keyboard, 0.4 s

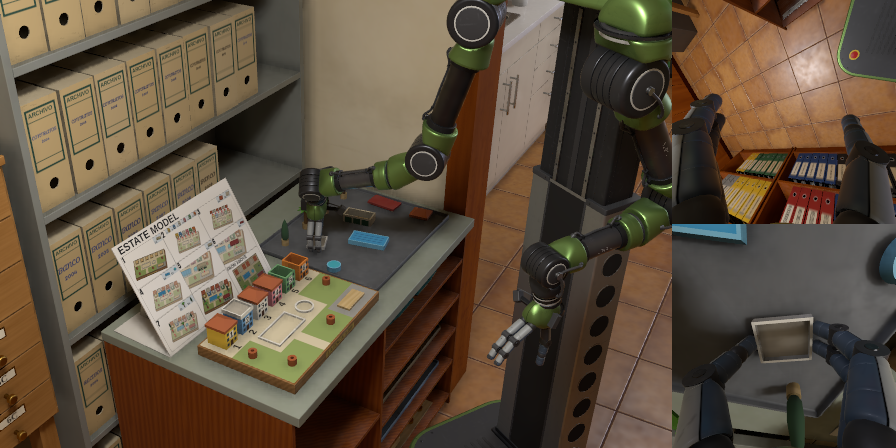R -51 1290 2032, 0 100 0, -14 0 -99, 57, tips 0 -37 145, 12 37 147, -12 37 147. L 401 1172 1372, -38 90 -22, 79 43 44, 126, tips 0 75 145, 12 -74 147, -12 -74 147. Base. Camera 2095, 0 52 85, 100 0 0

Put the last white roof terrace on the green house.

R> x17 thumb 0 12 -2 index 0 -8 -1 middle 0 -9 -1
